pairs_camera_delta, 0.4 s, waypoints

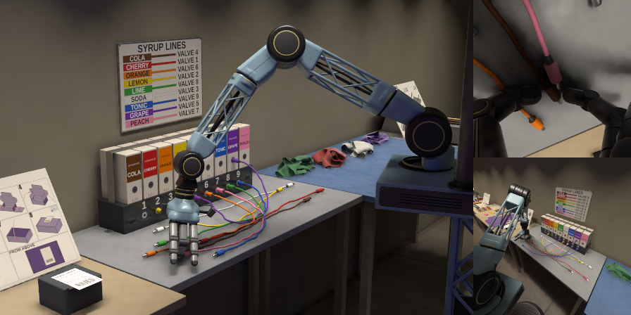R -181 295 2018, -14 99 8, 24 11 -96, 29, tips 0 -27 157, 30 125 157, 0 25 160, -30 125 157. Base. Camera 781, 0 -97 -24

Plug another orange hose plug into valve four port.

position x=+0 y=+2 z=+0 grip=-12 thumb thumb_x=+0 thumb_y=+7 thumb_z=+1 index index_x=+0 index_y=+0 index_z=+0 middle middle_x=+0 middle_y=-6 middle_z=+0 ring ring_x=+0 ring_y=+0 ring_z=+0 | base forward=+0 left=+0 turn_left=+0.0
